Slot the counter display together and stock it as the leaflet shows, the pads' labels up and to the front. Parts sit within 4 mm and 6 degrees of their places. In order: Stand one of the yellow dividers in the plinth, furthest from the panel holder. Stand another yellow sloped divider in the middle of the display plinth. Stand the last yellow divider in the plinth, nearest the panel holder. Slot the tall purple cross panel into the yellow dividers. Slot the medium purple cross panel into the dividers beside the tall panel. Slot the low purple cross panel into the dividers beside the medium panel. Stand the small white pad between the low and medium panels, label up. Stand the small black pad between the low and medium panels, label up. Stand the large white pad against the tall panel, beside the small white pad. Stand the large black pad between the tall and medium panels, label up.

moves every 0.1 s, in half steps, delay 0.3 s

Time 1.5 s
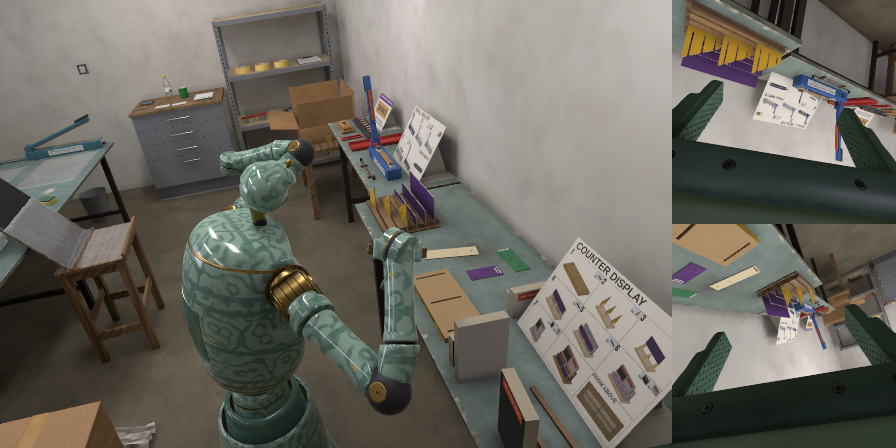C529 R518667504504557582402488513110e501688412 L423671659564561548442498581110e454627604

hold
R498494499 L498494499e493488494
R496482499e493478494 L496484499e484462481
R497468497501500498500e487460488 L497468497e475440469
R495454497e483444485 L495454497501500498500e473428462
R496444499e484428483 L497446497e469426459
R498446499e485430486 L498448499e474434464
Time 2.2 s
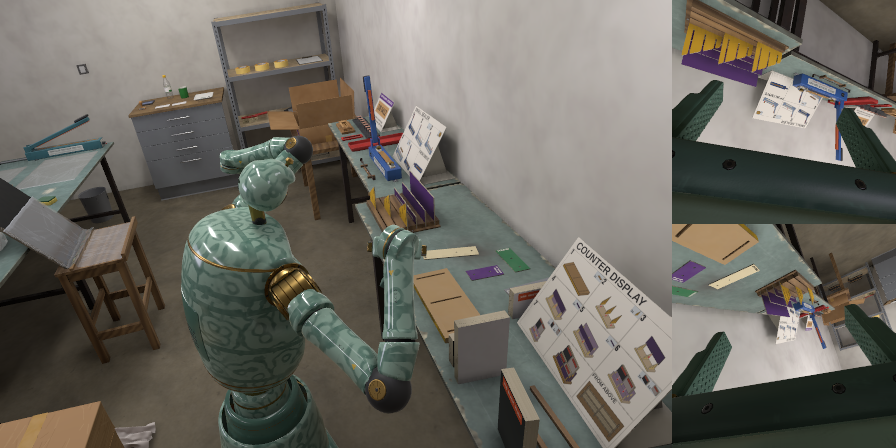C529 R518663504505557582402489513110e500684411 L423668659564560547442498581110e451620600

R500452500e485438488 L500454500e479442470
R500458500e484444490 L501458498e482446475
R500458500e484444490 L499458498e483448479
R500456500e484442490 L498456499e483448479
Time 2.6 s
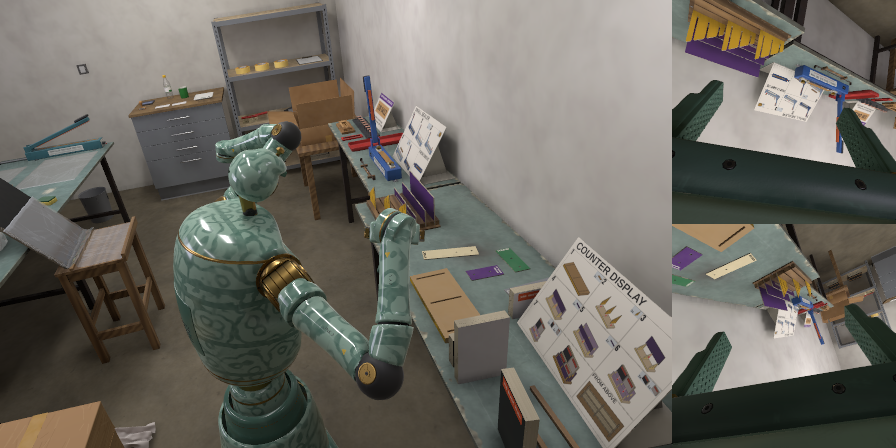C529 R517654504505557582402489513110e498673409 L422658658564560548442498581110e446609594

R498458499e484442490 L498460499e484450481
R500456500e485438488 L500458500e482448481
R500458500e485438488 L500458500e482450481
R501460502e484438490 L500462500499500502500e484452483
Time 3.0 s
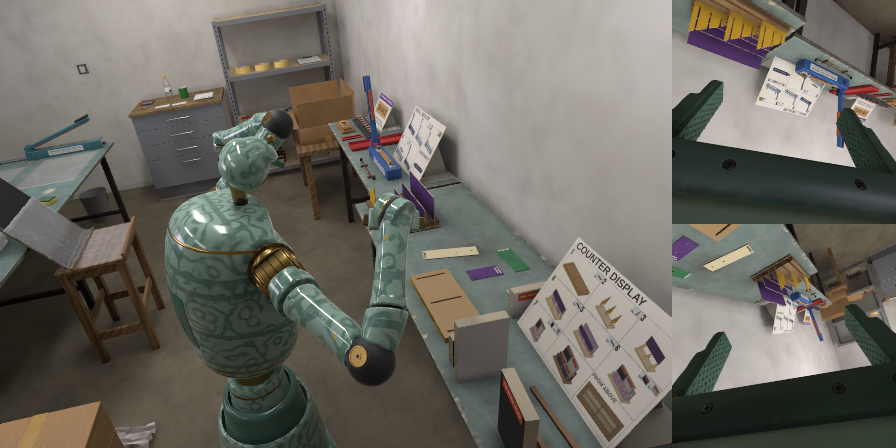C529 R518645504505557582402489513110e495660407 L422649658564560548442498581110e443597590

R501462502e483436487 L502462501e484448483
R502466501e484442490 L501466502e482446489
R502476501499500502500e487456493 L500476500e482454491
Re495478497 L500492500e487476495
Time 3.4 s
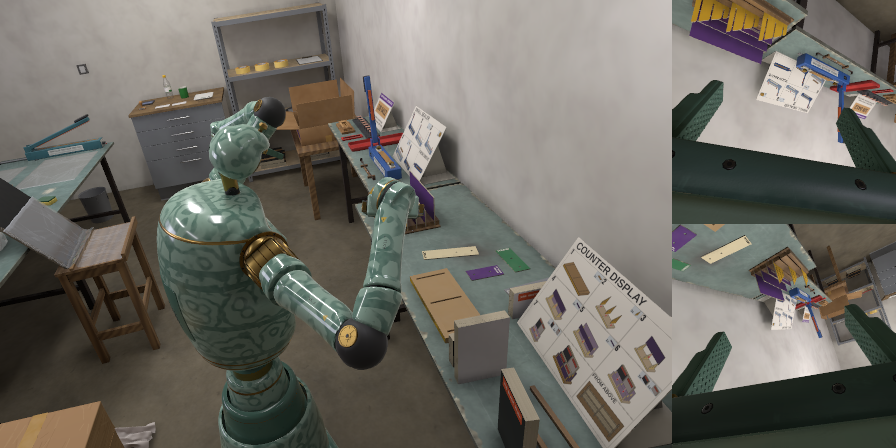C529 R518636504505557582401489513110e491643404 L423640658564560548442498581110e438584585

Le493492496
hold
hold
hold
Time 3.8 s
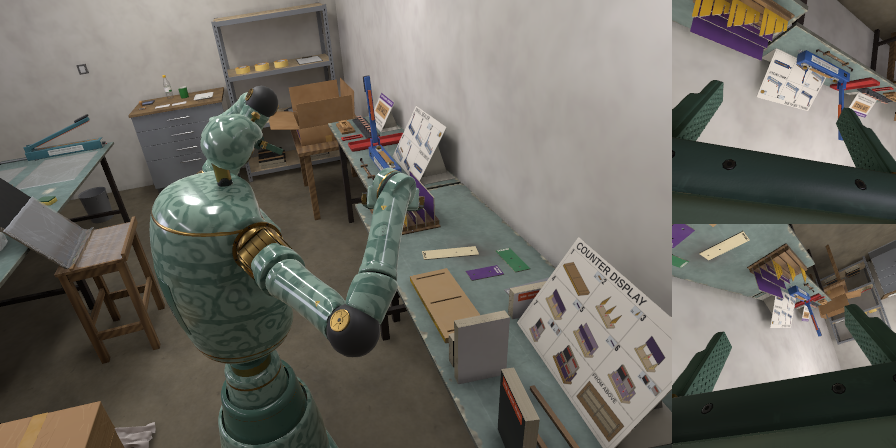C529 R518633504504557582402488513110e489637403 L423637658564560548442498581110e436578584

R498498499
B503499498
B508497494
B514495489
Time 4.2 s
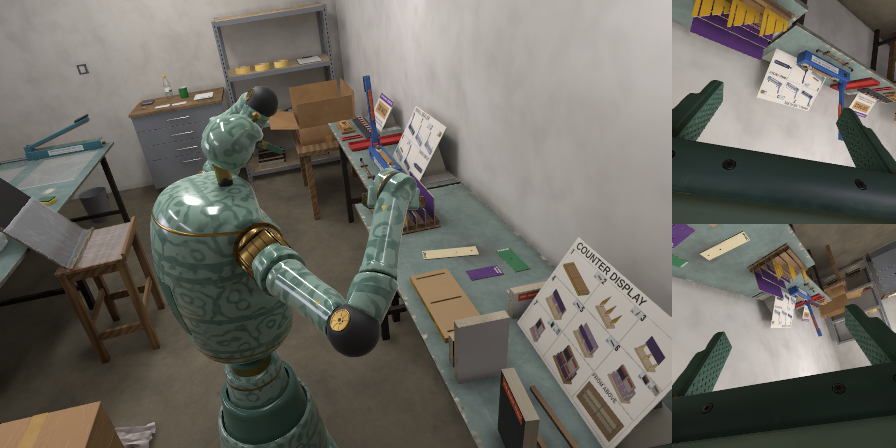C529 R518633504504557582402488513110e489637403 L423637659564560548442498581110e435578584

B519494485
B524492482
B527491479
B528490478
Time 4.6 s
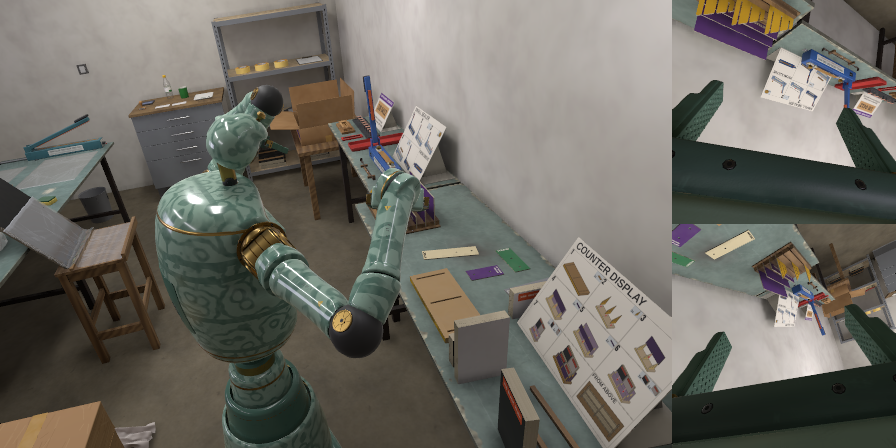C529 R522633503506557582402488515110e490637402 L430637659565560546443498582110e439578584

B529490477
B529490478
B528490478
B526491480
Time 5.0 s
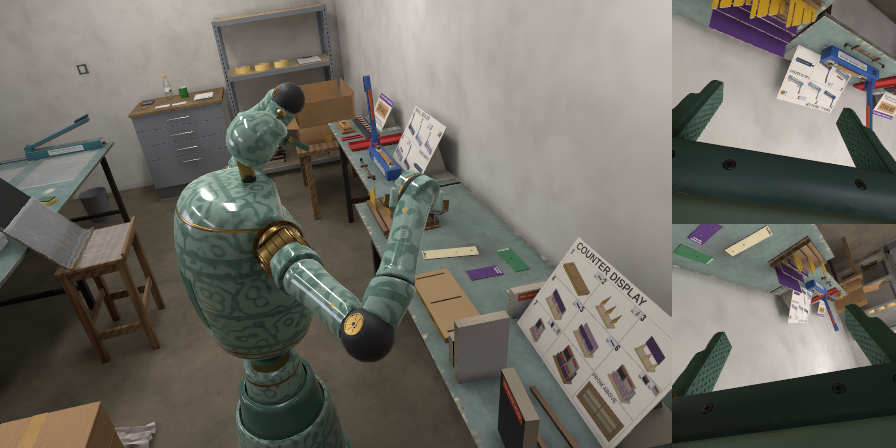C529 R533633497511557581403488521110e495637399 L451637659568560542448498586110e455578583

B522492483
B518494486
B512496490
B507498495
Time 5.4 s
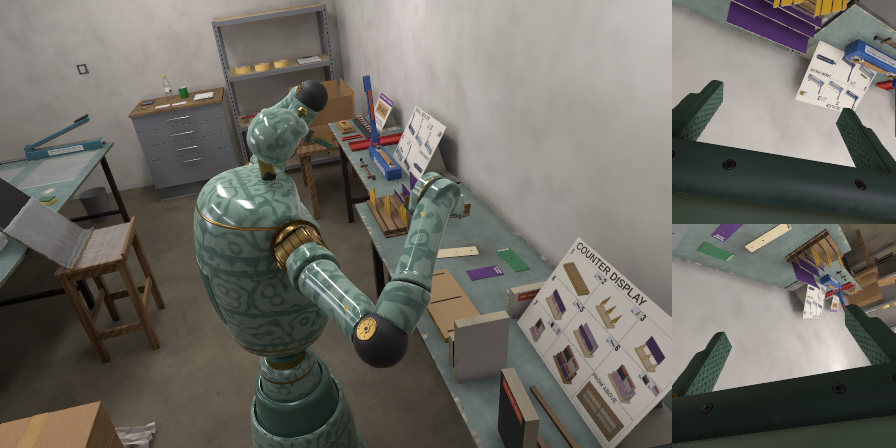C529 R544633491516557581404488527110e500637395 L472637657570561538454498589110e471578582

B503499498
B505499496
B510498492
B516498488
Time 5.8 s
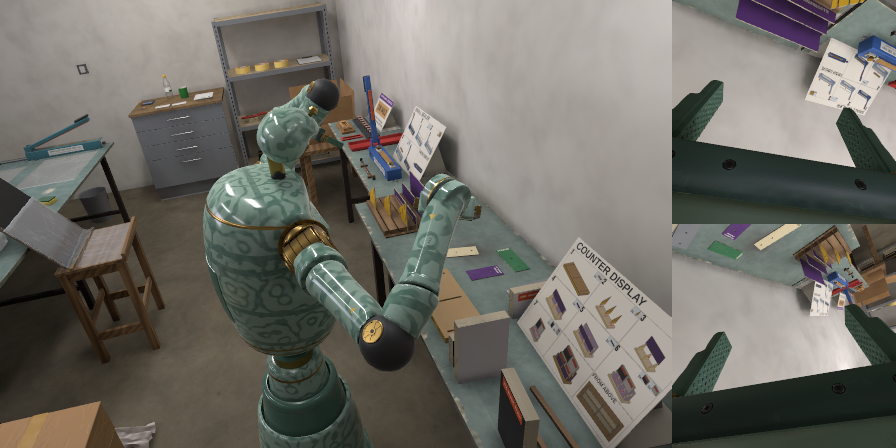C529 R548633489518557580405488529110e502637393 L480637656571560536456498590110e480578581

B520497485
B524496482
B527495479
B529495478
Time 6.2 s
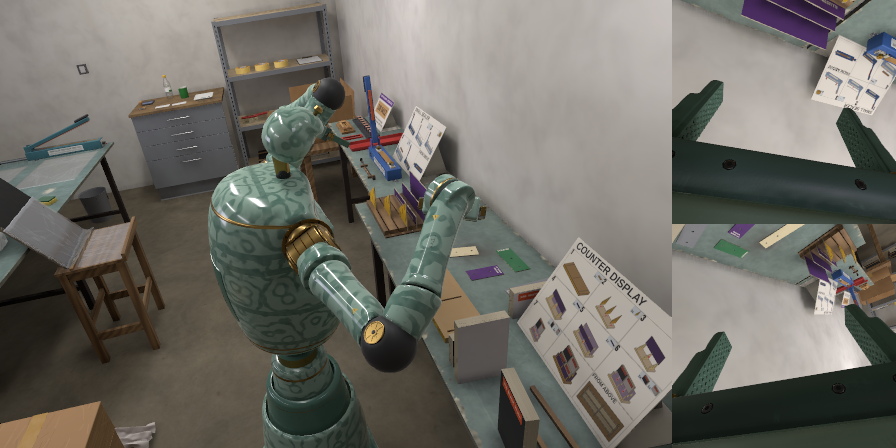C529 R553633486520557580406488533110e504637392 L490637656572560534459498591110e487578580

B530495478
B530496478
B528496478
B525496480
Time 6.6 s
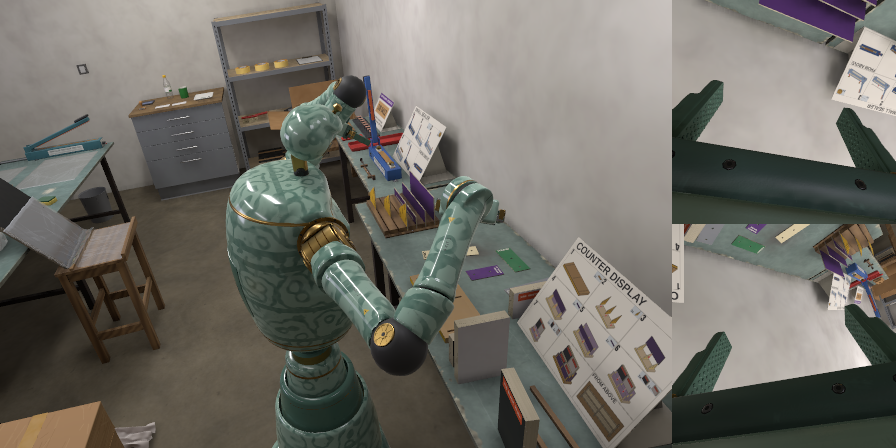C529 R561633481525557578408488537110e507637390 L508637654574560530464498593110e499578579

B522496483
B518497486
B514498490
B508499494
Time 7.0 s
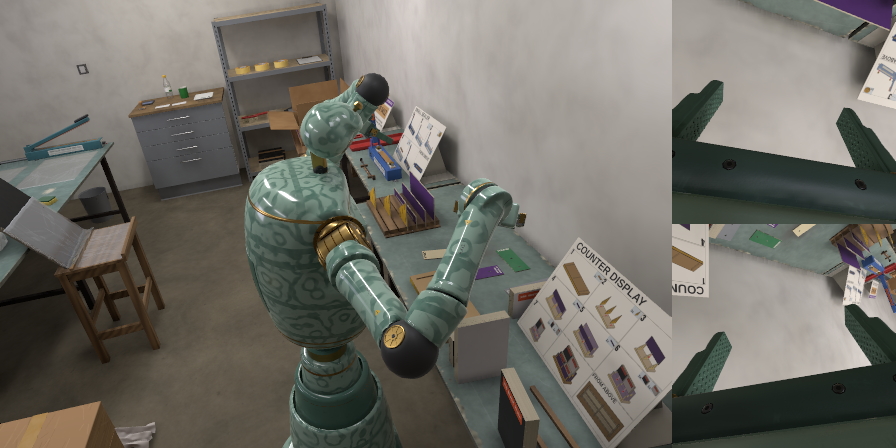C529 R571633476529557577410488543110e511637388 L528637652575560526469498595110e514578577

hold
hold
hold
hold
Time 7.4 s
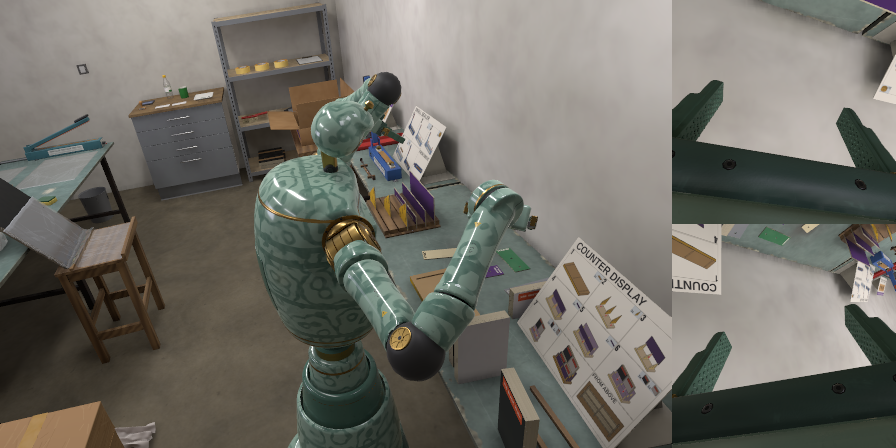C529 R575633473531557576412488545110e513637387 L536637650576561524472498596110e522578576

hold
E505500
E526502
E558504
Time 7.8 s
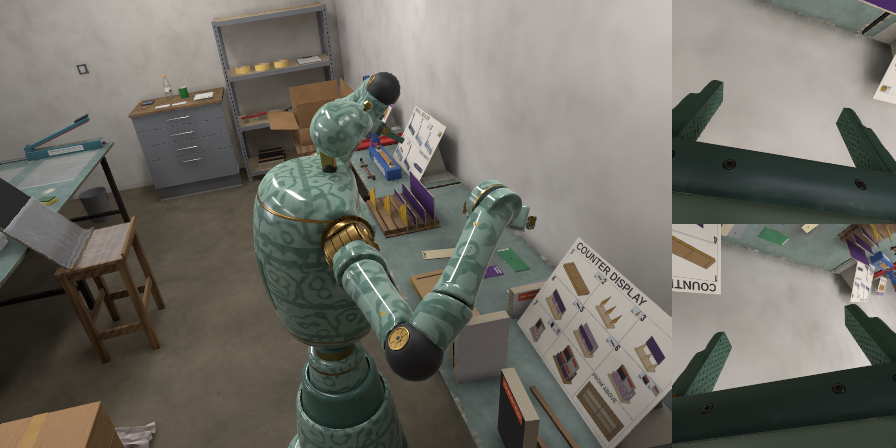C529 R574633473531557576412488545110e513637387 L536637650576560524472498596110e522578576

E592507
E614509
E618509
E603508
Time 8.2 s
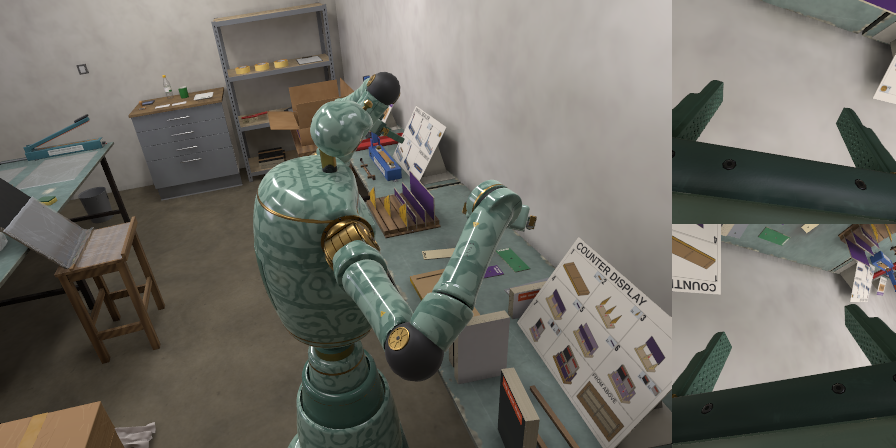C529 R574633473531557576412488545110e513637387 L536637650576560524472498596110e522578576

E571505
hold
hold
hold
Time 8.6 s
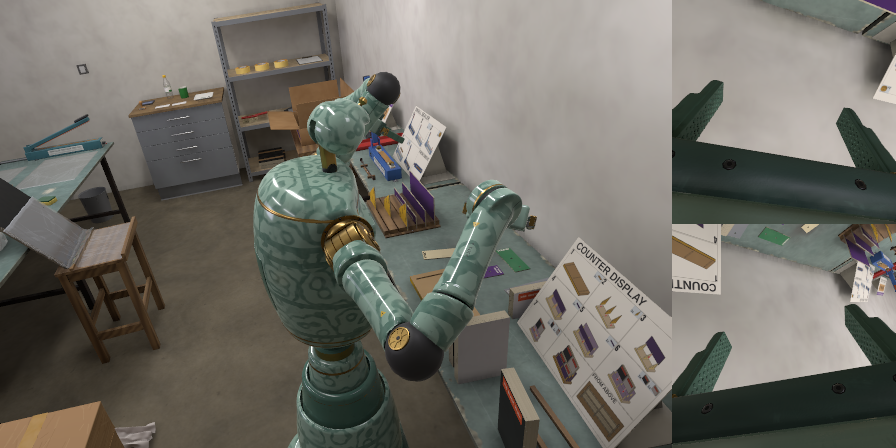C529 R574633473531557576412488545110e513637387 L536637650576560524472498596110e522578576

hold
hold
hold
R499492504506500502500 L501502503504506501500
R499482512514502507497 L505508506509512504496
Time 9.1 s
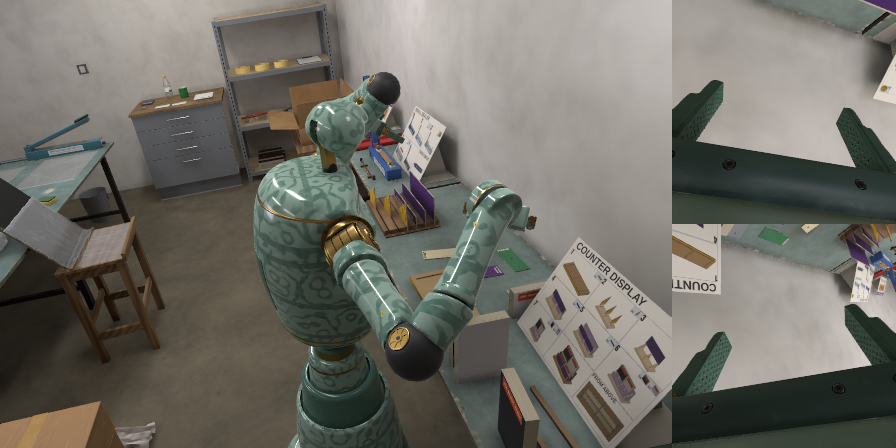C529 R574633473531557576412488545110e513637387 L536637650576560524472498596110e522578576

R498468523528504512500 L511516512519524508500
R500454532541506519500 L516520519526534511496
R501444537550508523500 L520526524532542513500
R501436537553508525500 L521528526534546514496
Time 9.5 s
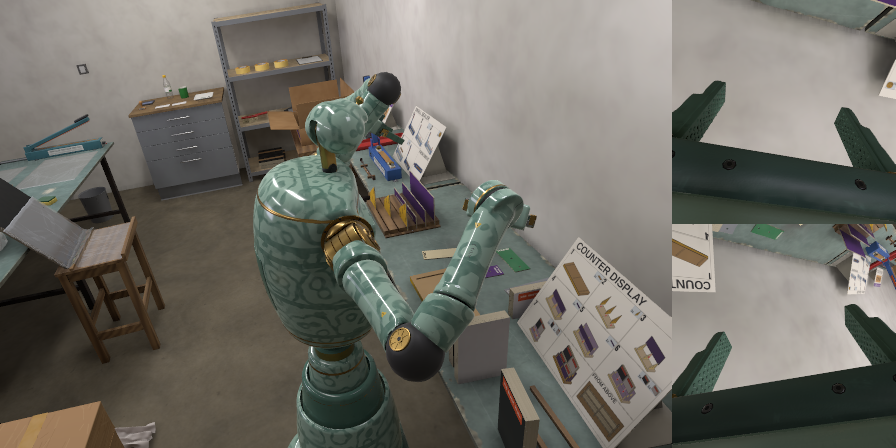C529 R574630475530553579413482545110e513638387 L536638651576561522478493597106e523578577

R502434533557508527495e531562522 L519530525536548515500
R505434525557508527492 L516532526536546515496
R510438517556508529500 L515534525537548513500
R513438509556508529500 L512536525535548512495
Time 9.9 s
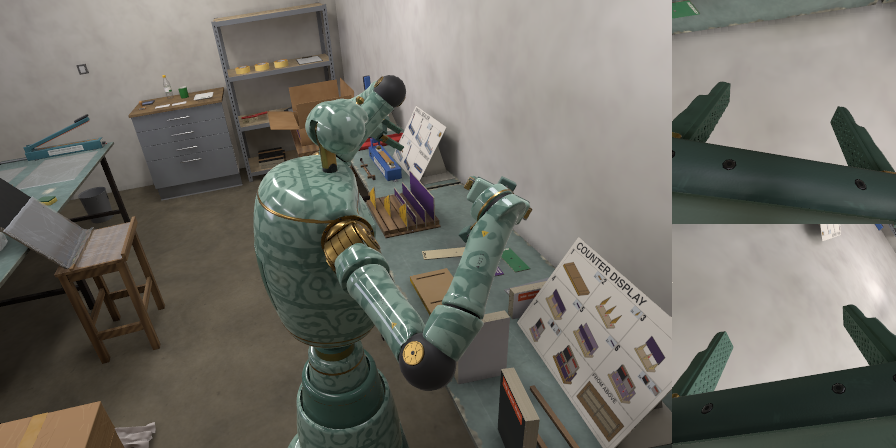C529 R574619482528527592420453538102e518646389 L541644656575564513510469595098e527583585

R516438501554508530500 L508538527535550512500
R519440494553508532495 L503538527534548511496
R522444486552508534500 L502538526535548510500
R524448480552508534500 L499540526533550508496
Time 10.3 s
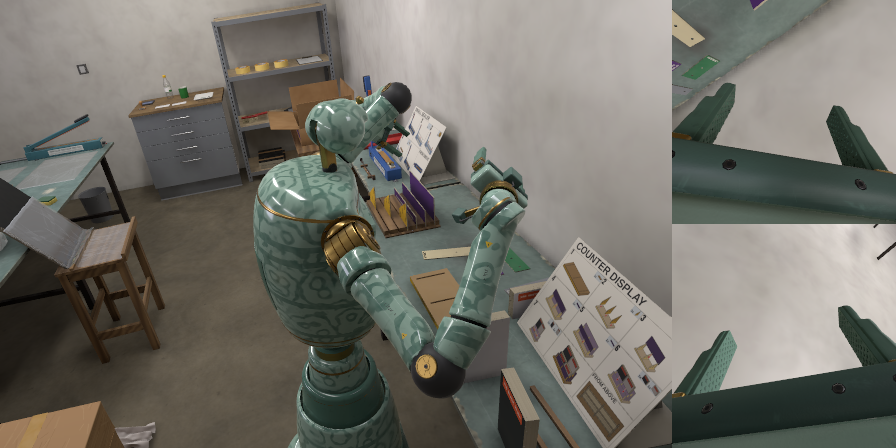C529 R577606485532495595435426518099e523656393 L544651661571570505544449574089e532590594

R530454474552508534500 L496542527533550508500
R533460470550508533495 L493542527532550510495
R536468466548508533500 L490540525530546509500
R531474466544508531500 L488536524527544507500
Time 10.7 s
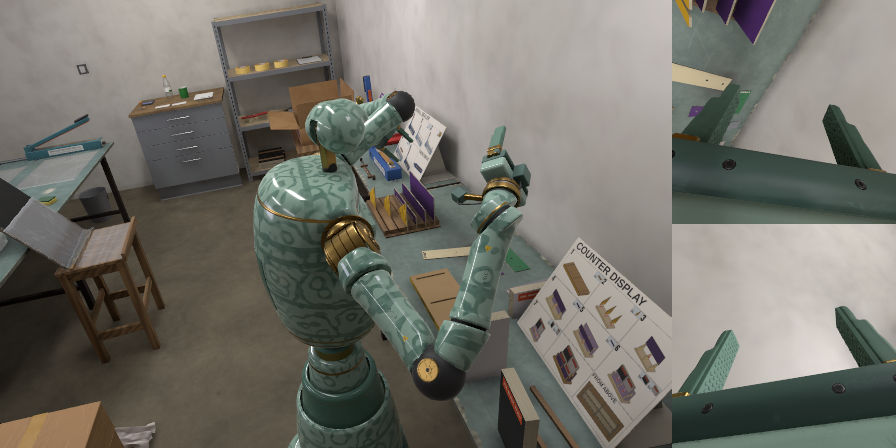C529 R582594482541470586456411490094e523659395 L544659667567575498569439539081e535599603

R529478464543506530500 L486534524525544505495e504548532
R536480459546508532500 L482540526527548507500
R547488450548512536495 L480544530529550508495
R550498442550514537500 L479544530530554506500
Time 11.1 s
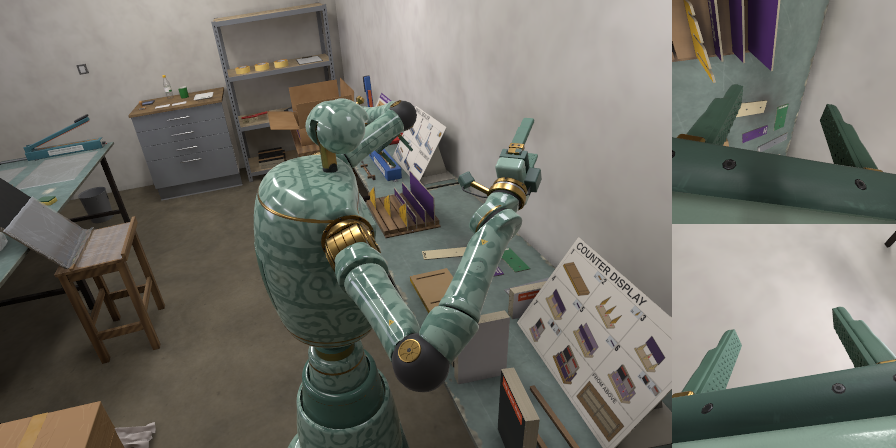C529 R589589475554455571475411462089e515645388 L543668672560579492580440500071e537608610

R547506440550514537497 L475540529530554506494
R542514439547514537500 L469540530529554508500
R543524438547516537500 L467540530527554507495
R543532438546518539500 L467538530524554507500
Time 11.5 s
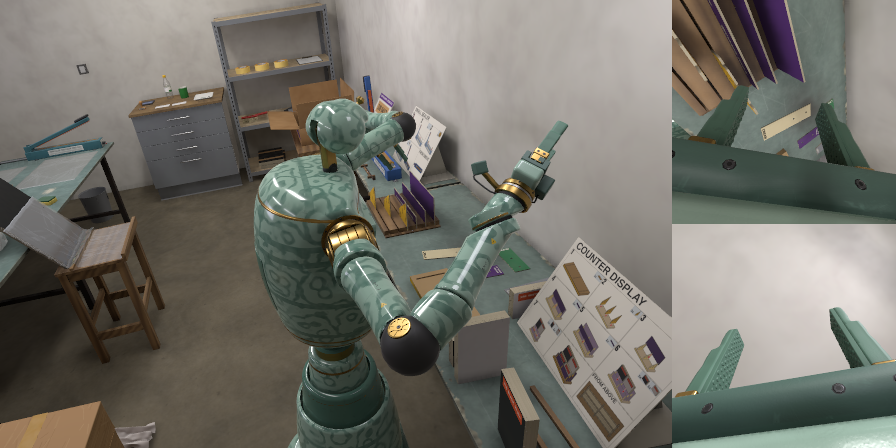C529 R598587464571450549492425435081e511634386 L539677678552584488575448459060e537620617

R539540437546518539494 L467536530524554507494
R533546435545518541500 L463536533524556507500
R530556436544520542497 L461534531524556507494
R525566439541522543500e500492500 L461530531524556507500
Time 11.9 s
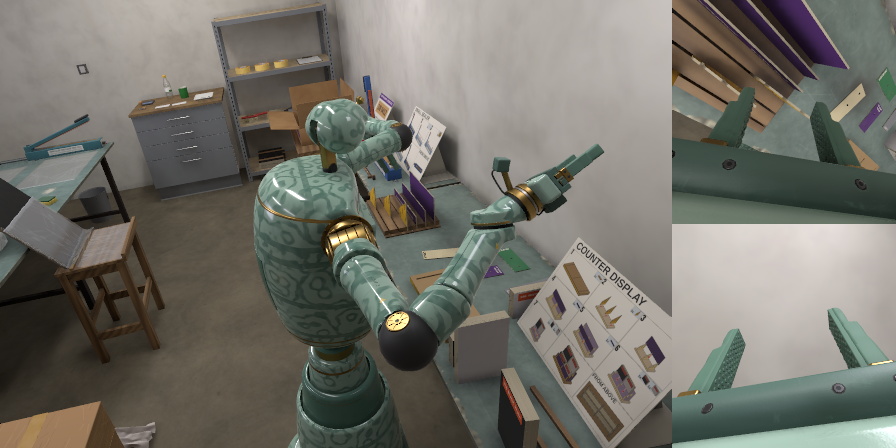C529 R607593452588460525501449414075e511631386 L532685684542590485554463424049e535630624

R517574441541524543497 L458528532521558508494
R511580442538524543500 L458528532520558509500
R503582443536526547496 L460526533519558508492
R493584447532526549500 L463522533519556508500
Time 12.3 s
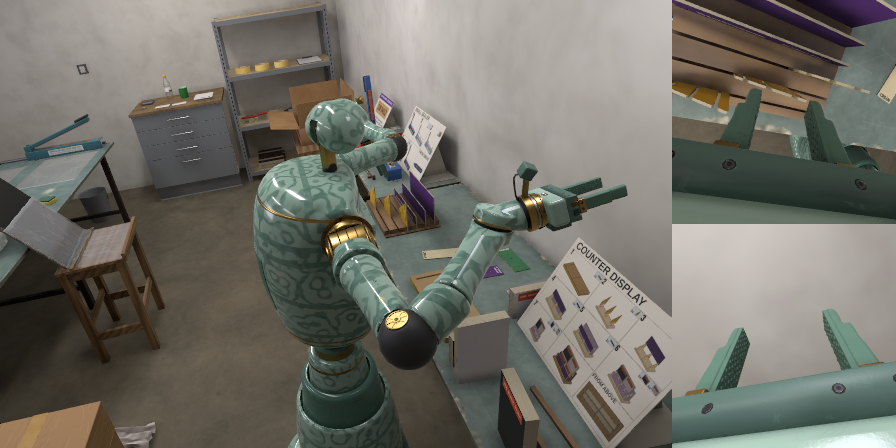C529 R613608437599487499497481402069e511631386 L523693692530594486514481403037e530643631

R481588450526526550495 L462518534517558507495
R473594452524524553500 L463518533517560507500
R462590457520522555500 L467516530516558509500
R451586459515520559500 L471516531516558509500
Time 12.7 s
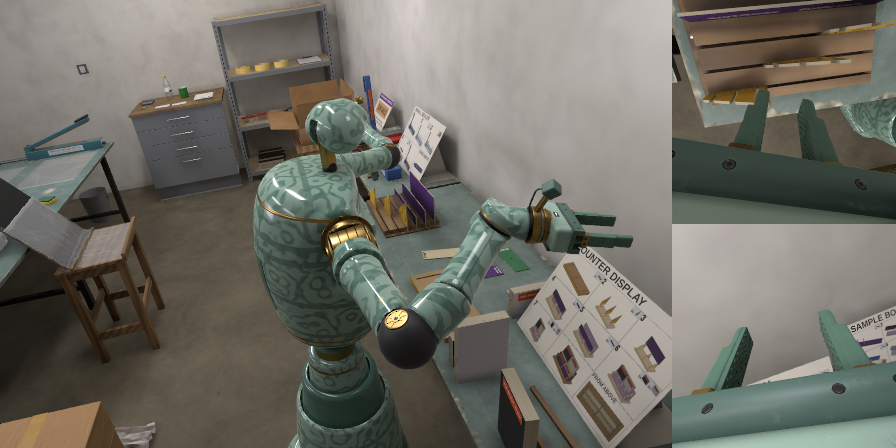C529 R613623427597518484484499401060e510630386 L516698698519597488478492403024e525650634

R441578459507514561500 L477514530514558507500
R432570460503506563500 L479512530512560508500
R430556461497496561500 L489512526512560508500
R431540459493484559500 L498514523511560505500
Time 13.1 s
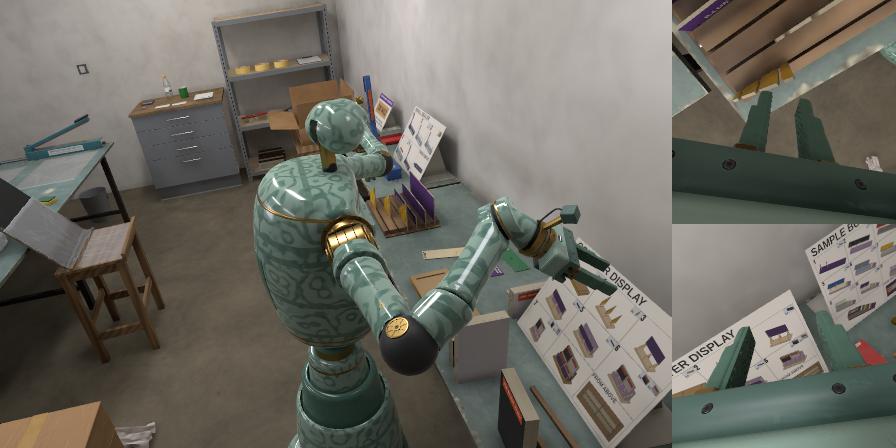C529 R604642419578557475469501405060e511633386 L510701704509599492439499420024e519658638

R433534456491476555500 L509516518509558504500
R436540456490468549500 L516516511506554502500
R452566464491472538500e488550504 L520516506504544501500
R476600481495486521500e478570507 L515512503503530499500
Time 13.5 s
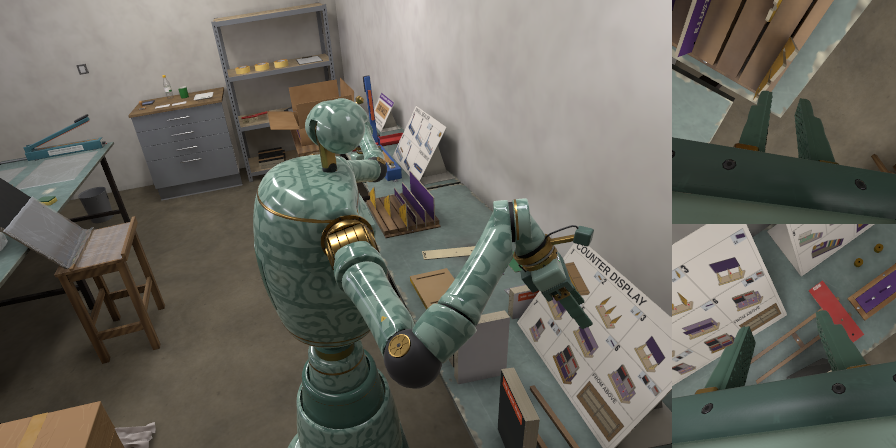C529 R590652411550583477477487404060e512641387 L508705709501600497411500454024e513664640

R493620493e473590515 L509506501503516499500
R498618496499500502500e476604527
R497598498e482596534 L501500498
R500566500 L500500500500500500500
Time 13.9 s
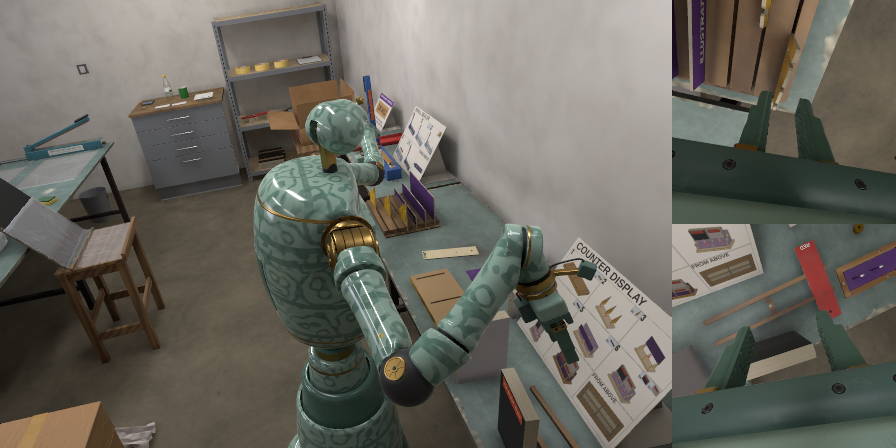C529 R582668405534592479496479402060e509653388 L511708711500600499402500480024e511667640

R500534500
R500512500
hold
R500500500
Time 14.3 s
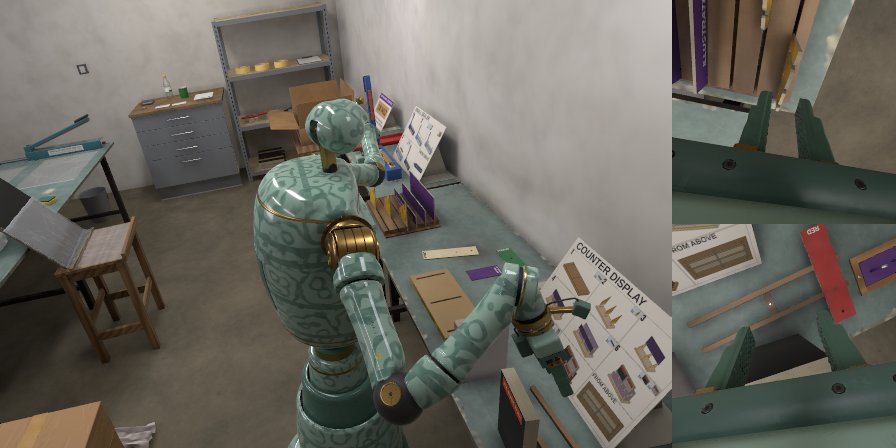C529 R582687405533592479496479402060e505671393 L512708711500600500402500482024e511668639

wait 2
Le517484497
L498500499e528470495
Le531462494
Le528460495
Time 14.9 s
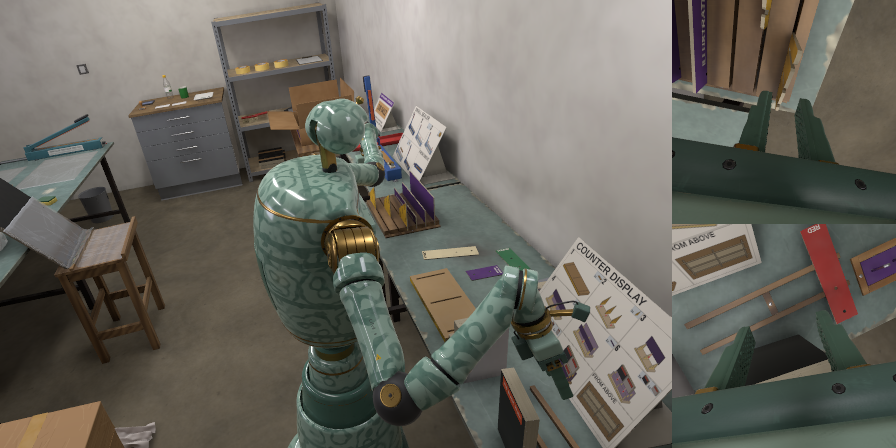C529 R582687405533592479496479402060e505673394 L512708711500600500402500482024e511668640

L501500498e528460495
Le524456500
L499500497499500502500e519452501
Le515448503
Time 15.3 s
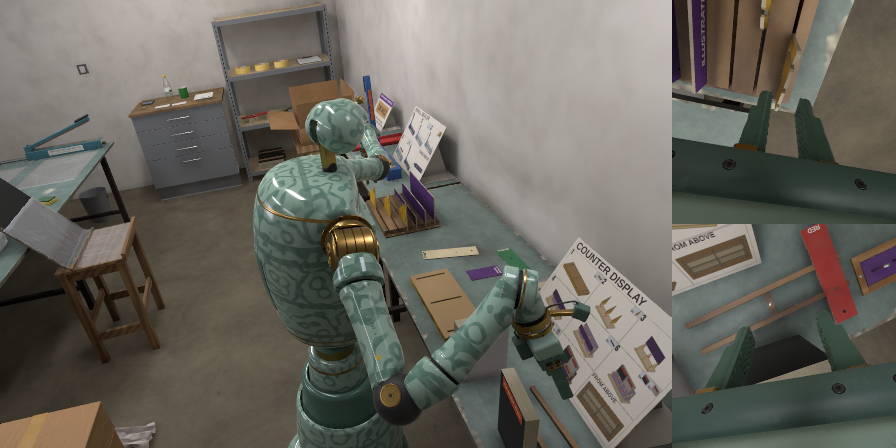C529 R582687405533592479496479402060e505673394 L512708711500600500402500482024e516661639

L498500499e512448504
L498500499e507448507
Le502446508
L498498499e497446508
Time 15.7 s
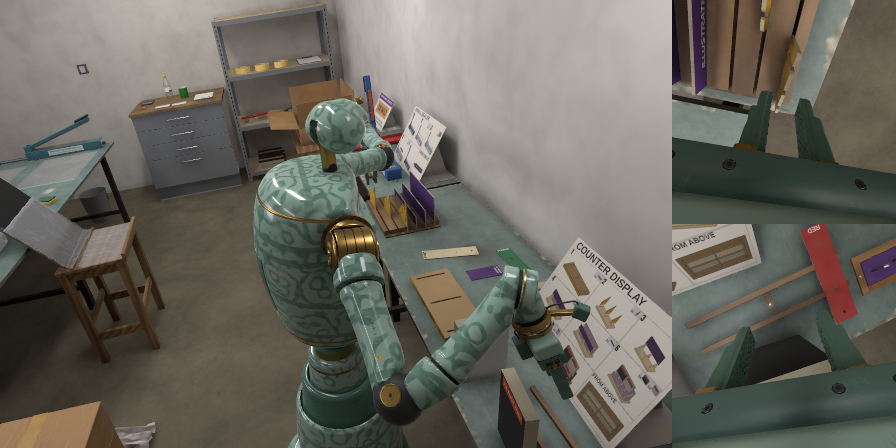C529 R582687405533592479496479402060e505673394 L512708711500600500402500482024e520651639

Le498464503
hold
hold
hold
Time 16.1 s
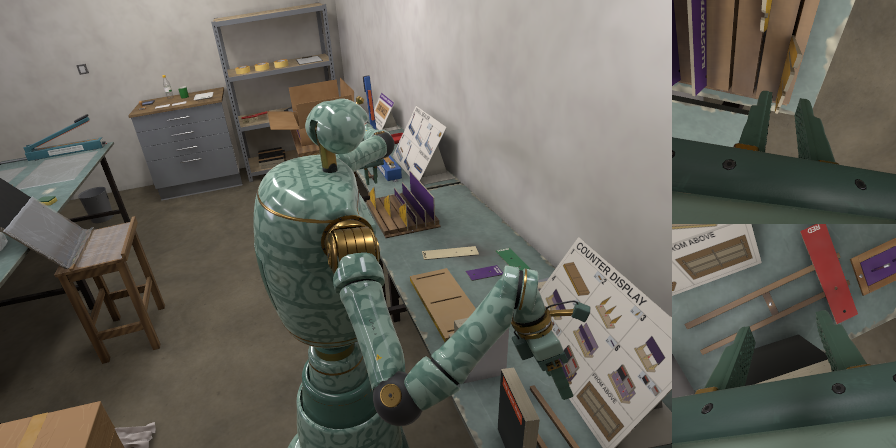C529 R582687405533592479496479402060e505673394 L512708711500600500402500482024e521640640

hold
L501496496497502501500
L503500492
L500528493499502502500
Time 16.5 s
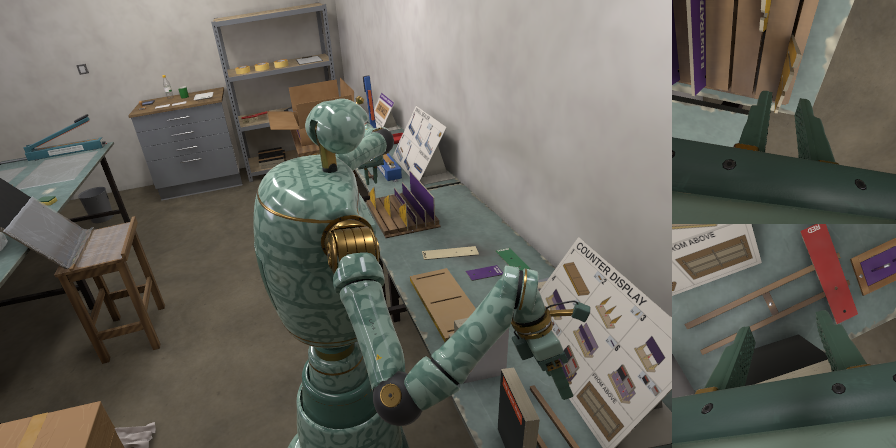C529 R582687405533592479496479402060e505673394 L512708711500600500402500482024e521638640

L498560496
L497572501
L497566501
L498546499
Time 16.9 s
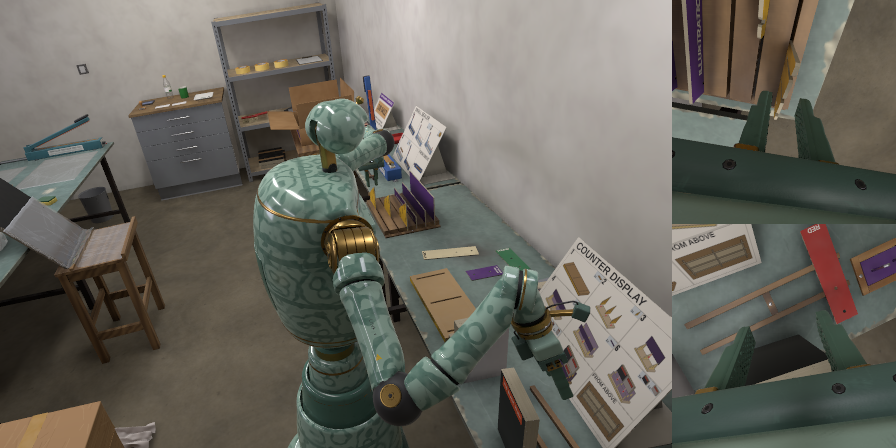C529 R582688404533592479496479402060e505673394 L512711709499600499401499483024e521639640

L498528499500500500489
L498512499
hold
hold
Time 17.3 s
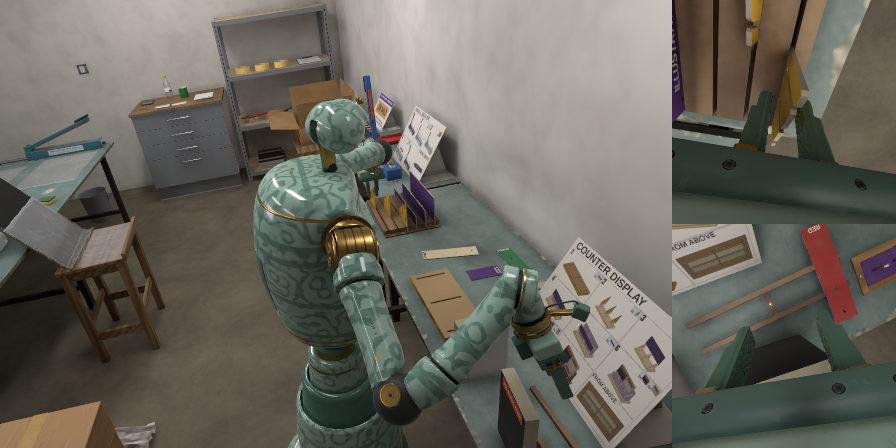C529 R582687405533592479496479402060e505673394 L512724709499600499401499483024e519648641

L500498500500500500487
hold
L497496501
L498484499
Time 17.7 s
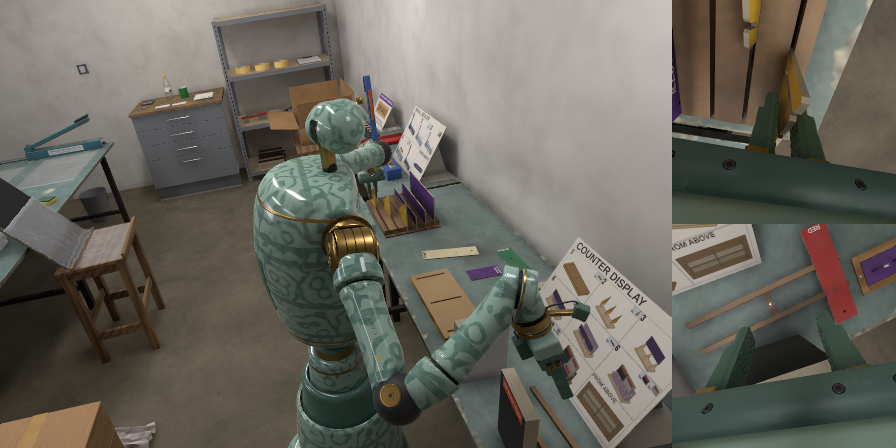C529 R582687405533592479496479402060e505673394 L512725709499600499401499483004e518649641

L498464499
L497432501502498501500
L493404500502496501500e517434493
L480384501506488502500
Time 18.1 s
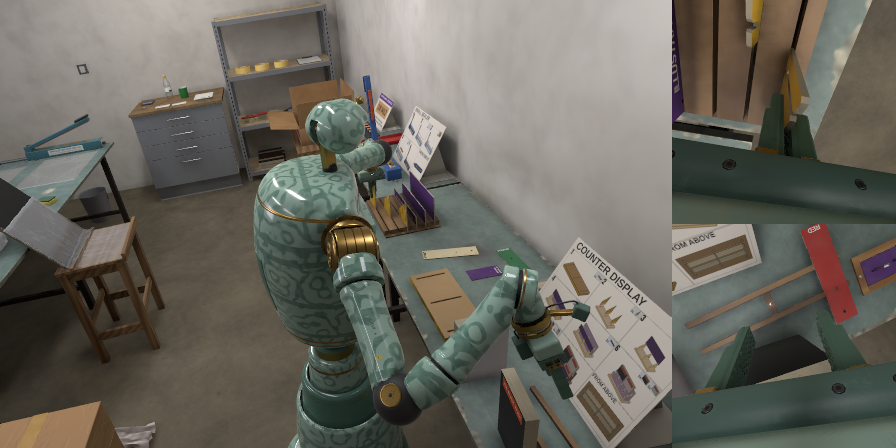C529 R582687405533592479496479402060e505673394 L512723709499600499401499483003e519648641

L459382503509476504500
L435402506516460509500
L418428506522450510500
L407452508524444512500
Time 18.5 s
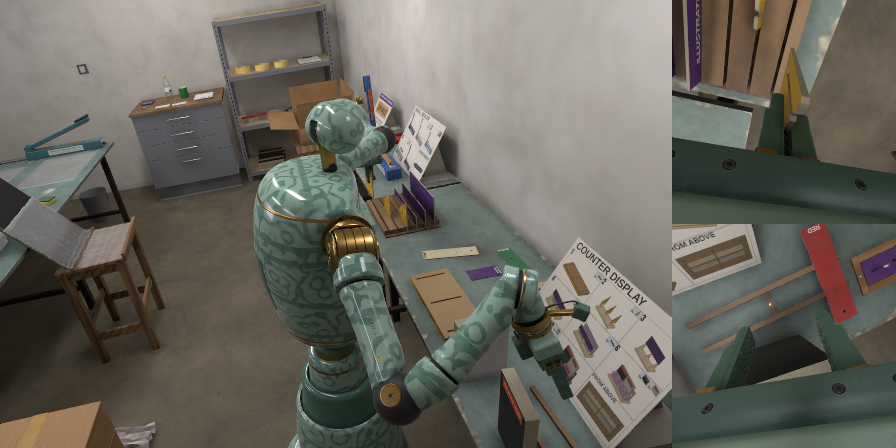C529 R582687405533592479496479402060e505673394 L507699710498600503404499474003e523633638

L405468507524444512500
L405476507524444512500
L403476506525444513500
L402476505525444513500e495516507
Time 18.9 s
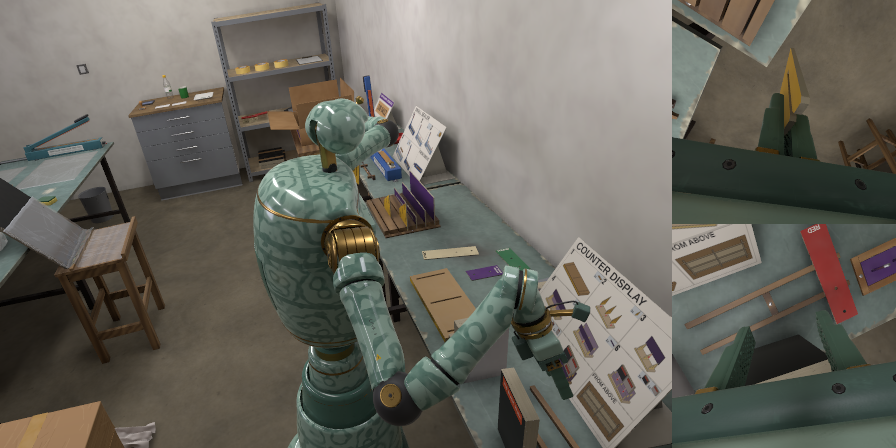C529 R582688405533592479496479402060e505673394 L492688711489598515418499443003e525630636

L404476504526444511500e490512510
L406472503528444509500
L408466502529446511500
L412462500532446510500
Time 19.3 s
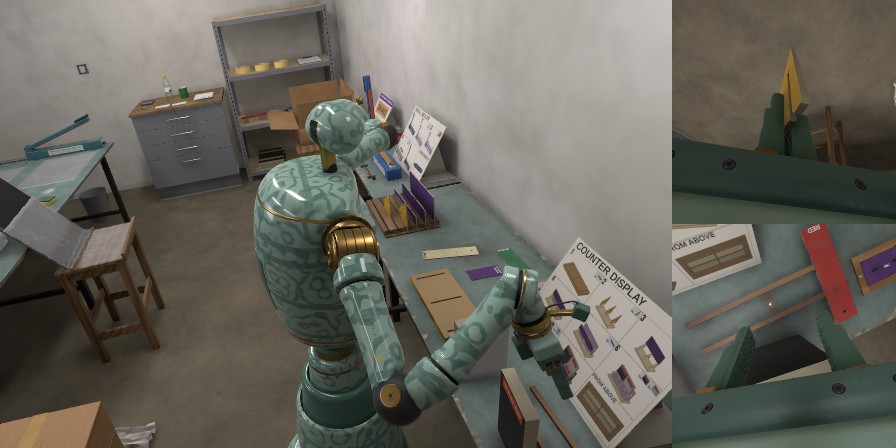C529 R582688405533592479496479402060e505673394 L472683712473593524446506416003e525633637

L419458497533450508500
L424452494536450508500
L425446492540452506500
L432440492543456505500
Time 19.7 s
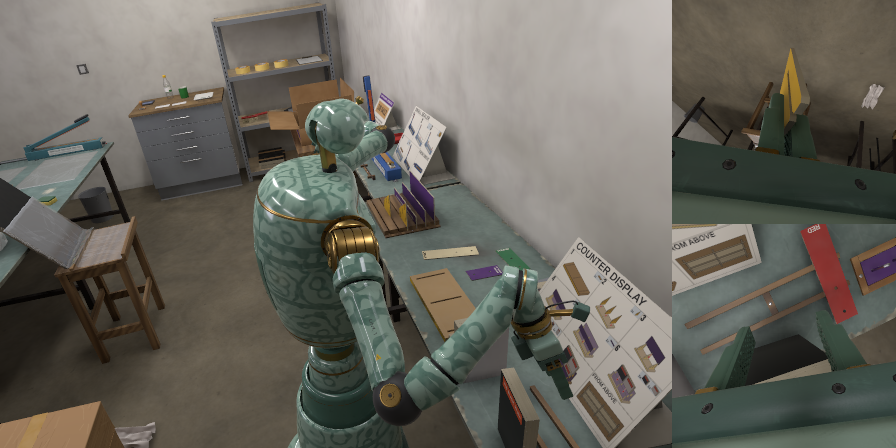C529 R582687405533592479496479402060e505673394 L451675713455584531486527405003e521637640

L436436490544456504500
L443430487547458503500
L447426485548462504500
L451422483550464505500
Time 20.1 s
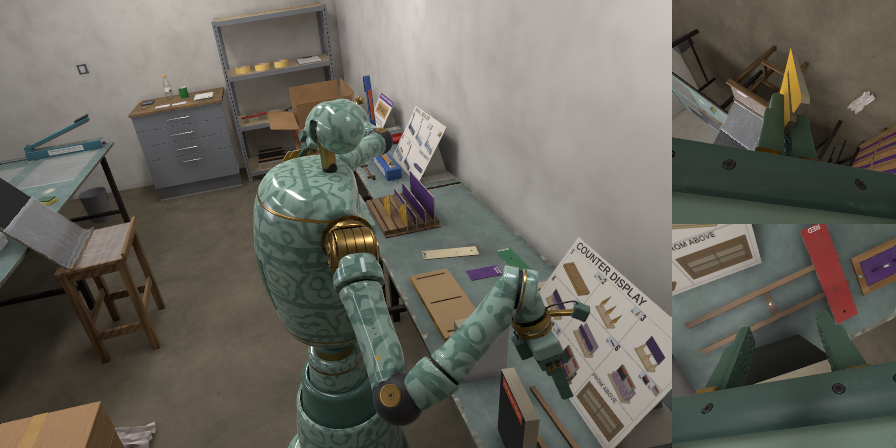C529 R582687405533592479496479402060e505673394 L438665711443574536512551415003e520638641

L456420482551466506500
L462416481554468506500
L466416482554470503500
L473416479555474502500
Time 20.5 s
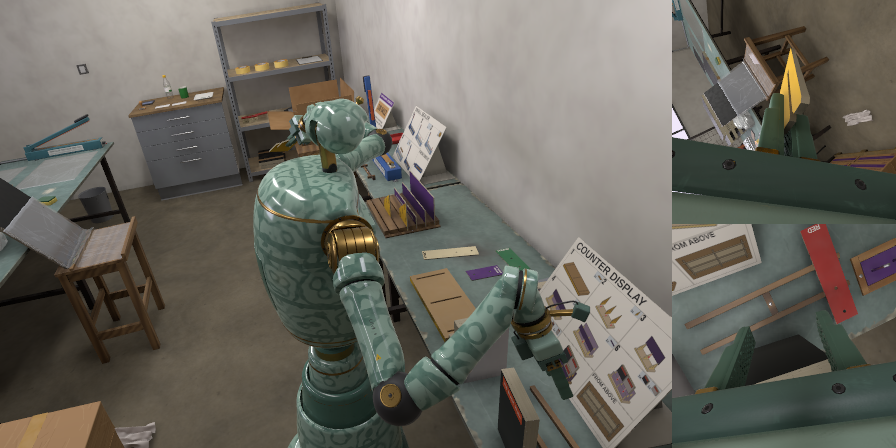C529 R582687405533592479496479402060e505673394 L427647707429556543532580448003e519640641

L479414478558476501500
L489414478558482501500
L496414478559486499500
L504412476562490499500
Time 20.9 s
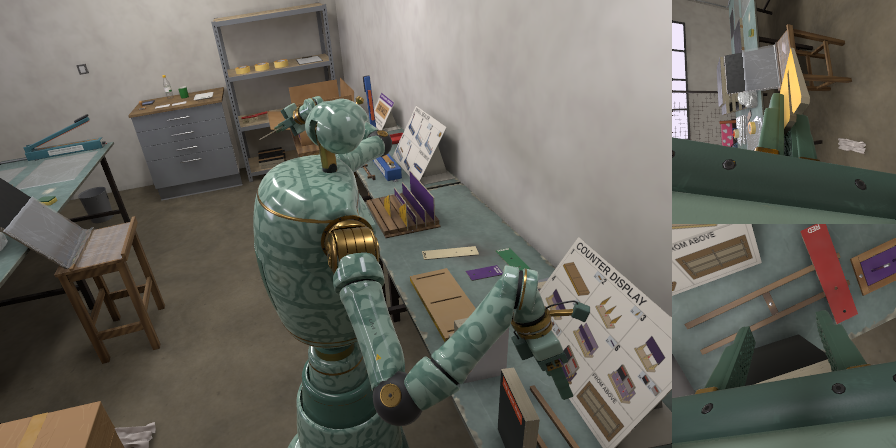C529 R582687405533592479496479402060e505673394 L421632704421540546537592485003e519640641

L510412475563492497500
L520412475563496497500
L526414477562500499500
L532416476562504499500e522498479
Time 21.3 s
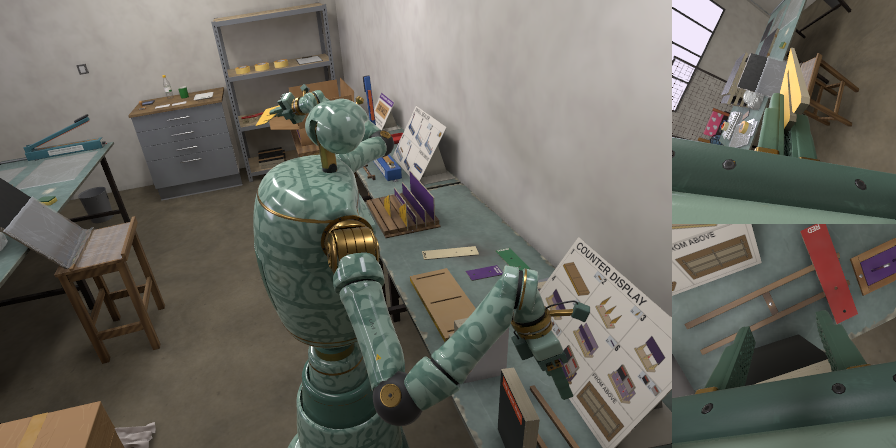C529 R582687405533592479496479402060e505673394 L421611698416517552538586534003e521640640

L537418475562508499500
L544418475561512496500
L550422474559514495500
L557428474557518495500
